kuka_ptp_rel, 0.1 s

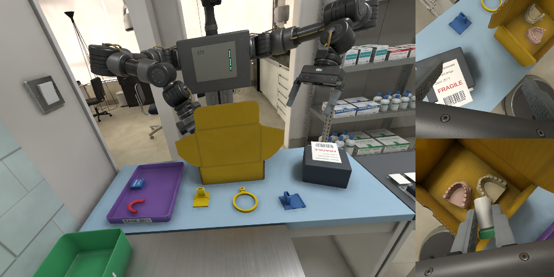R joints 102 25 -110 109 -47 -10 -60, 558 -61 116, 30 39 -87, 79 -61 0, 21. L joints 107 55 -96 105 -61 12 -88, 577 275 225, 31 -44 -84, -82 -58 0, 110. Torso joints 795. Base. Camera 1136 12 464, -87 -10 -49, -3 99 -14

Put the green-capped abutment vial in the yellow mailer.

R: PTP_REL {A1 -0.41, A2 -1.73, A3 0.28, A4 -2.14, A5 0.73, A6 2.16, A7 -3.71}
R: GRIP(18.5)
